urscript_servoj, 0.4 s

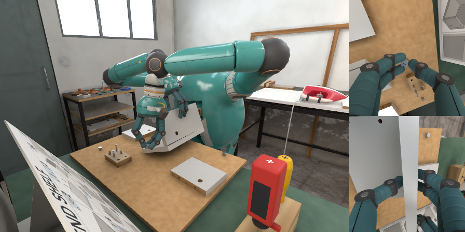R joints 118 37 -57 112 97 -79 12, 368 121 167, 0 45 -89, -2 89 45, 11, tips 0 -12 143, 12 17 146, -12 17 146. L joints 134 68 -95 99 -74 75 38, 557 157 133, 19 -9 -98, 92 -32 21, 4, tips 0 11 146, 12 -10 147, -12 -10 147. Torso joints 391. Base. Camera 874 567 391, -69 -64 -32, -67 74 -3
servoj([2.0624, 0.6498, -0.9910, 1.9481, 1.6990, -1.3792, 0.2070]) # right
rq_move(232) # right
set_thumb([0.000, -0.012, 0.143]) # right
set_index([0.012, 0.017, 0.146]) # right
set_middle([-0.012, 0.017, 0.146]) # right
servoj([2.3452, 1.1925, -1.6604, 1.7333, -1.2903, 1.3091, 0.6614]) # left
rq_move(248) # left
set_thumb([0.000, 0.011, 0.146]) # left
set_index([0.012, -0.010, 0.147]) # left
set_middle([-0.012, -0.010, 0.147]) # left
set_torso([0.391])
set_base([0.000, 0.000, 0.0000])

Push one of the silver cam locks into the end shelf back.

servoj([1.8076, 0.9242, -0.7899, 2.1921, 1.7118, -1.1531, 0.1220]) # right
rq_move(255) # right
set_thumb([0.000, 0.014, 0.126]) # right
set_index([0.012, -0.006, 0.137]) # right
set_middle([-0.012, -0.005, 0.137]) # right
servoj([2.3457, 1.3128, -1.5682, 1.9059, -1.2990, 1.2601, 0.3176]) # left
rq_move(255) # left
set_thumb([0.000, 0.006, 0.144]) # left
set_index([0.012, -0.007, 0.147]) # left
set_middle([-0.012, -0.004, 0.145]) # left
